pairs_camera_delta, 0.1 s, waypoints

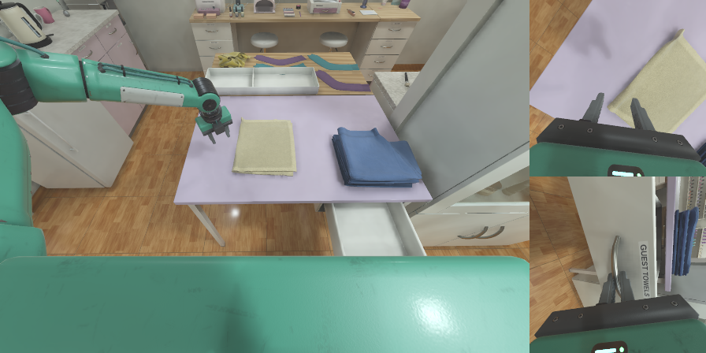R 437 375 659, 0 -47 88, -1 -88 -47, 10. L -172 -153 727, -1 37 93, 87 -46 19, 50. Base. Head 0 56. Camera 1490, 0 -55 -83

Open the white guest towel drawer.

R: position x=+0 y=+8 z=-7 rotation rx=-0.2 ry=+0.2 rz=-0.1 grip=-9 | L: position x=-1 y=+0 z=+0 rotation rx=+0.0 ry=+0.1 rz=+0.0 | base forward=+0 left=+0 turn_left=+0.0 | head pan=+0.5 tilt=-0.2
